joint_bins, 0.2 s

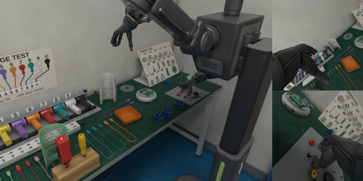R joints -17 41 -19 101 8 -39 40, 376 -310 842, 0 0 -100, 100 -5 0, 16, tips 14 19 91, 14 58 92, 5 37 62, -8 34 55, -18 33 50. L joints -6 123 15 138 83 -51 68, 415 254 1286, 0 0 -100, -100 0 0, 81, tips 13 10 103, 18 -89 104, 3 -90 105, -11 -90 102, -24 -88 86. Torso joints 914. Base. Camera -315 904 1582, 62 -62 -48, -70 -71 2

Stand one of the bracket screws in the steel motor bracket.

131 122 126 115 124 136 126 36 128 128 128 128 128 128 128 128 128 128 128 128 128 128 128 128 128 128 128 128 128 128 255 128 128 128 128 128 128 128 128 128 128 128 128 128 128 128 128 128 128 128
